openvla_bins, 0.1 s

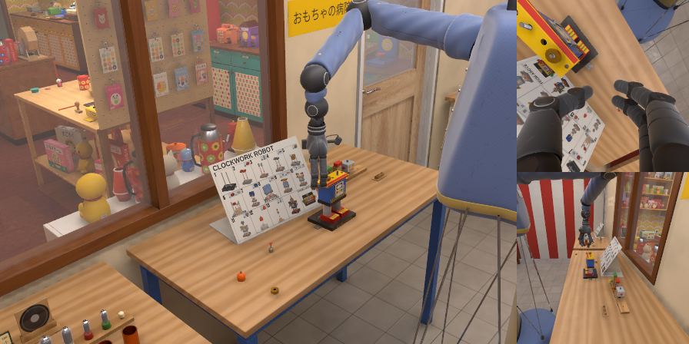R 201 29 1747, 5 90 42, 5 42 -91, 33, tips 0 -28 176, 15 28 178, -15 27 178. Base. Camera 1000, -5 -91 -42

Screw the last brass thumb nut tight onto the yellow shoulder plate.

119 144 115 126 106 118 57 128 128 128 128 128 128 128 128 128 128 128 128
